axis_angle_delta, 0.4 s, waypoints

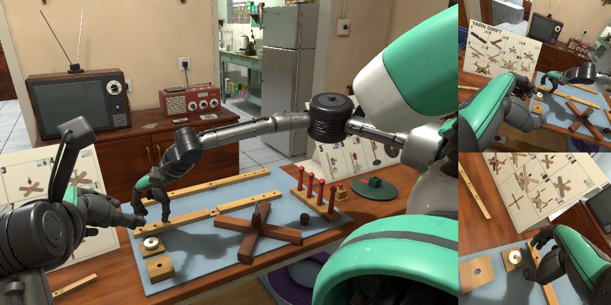R 632 97 107, 0 1 -100, 94 34 0, 48, tips 15 15 125, 24 78 125, 6 78 125, -10 41 66, -21 39 60. L 442 262 285, 7 -79 -61, -100 -9 0, 48, tips 15 -15 124, 21 -78 125, 4 -78 125, -12 -79 122, -27 -81 109. Base. Camera 62 443 552, 61 -68 -40, -75 -66 -2

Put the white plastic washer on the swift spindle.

right position: 0.9 1.0 -3.1; rotation: -0.80 -0.51 0.32 1.9; gripper: 4.8; thumb: 0.0 0.0 0.0; index: 0.0 0.0 0.0; ring: 0.0 0.0 0.0; little: 0.0 0.0 -0.1
left position: 0.0 0.0 0.0; gripper: 4.8; thumb: 0.0 0.0 0.0; index: 0.0 0.0 0.0; middle: 0.0 0.0 0.0; ring: 0.0 0.0 0.0
base: 0.0 0.0 0.0
